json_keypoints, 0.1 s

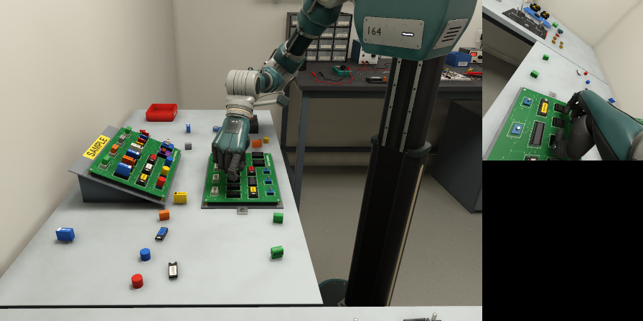R 382 -161 45, 0 0 -100, 84 54 0, 18, tips 17 24 106, 17 70 108, 6 43 74, -10 40 65, -22 39 59. Base. Camera 876 420 456, -59 -68 -44, -76 65 1
{"arm": {"points": [382.9, -161.6, 165.2, 366.6, -171.2, 45.3, 398.1, -150.8, 45.2], "thumb": [17.3, 23.9, 106.0], "index": [17.2, 69.7, 107.9], "middle": [5.9, 43.3, 74.2], "ring": [-10.0, 39.9, 65.4], "little": [-21.6, 39.4, 59.5]}, "base": [0.0, 0.0, 0.000]}

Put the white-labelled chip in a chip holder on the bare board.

{"arm": {"points": [431.6, -136.3, 164.8, 414.9, -143.0, 44.8, 448.8, -129.7, 44.8], "thumb": [17.3, 24.9, 105.9], "index": [17.3, 68.8, 107.2], "middle": [5.8, 43.4, 74.4], "ring": [-9.9, 39.6, 65.4], "little": [-21.3, 39.2, 59.0]}}
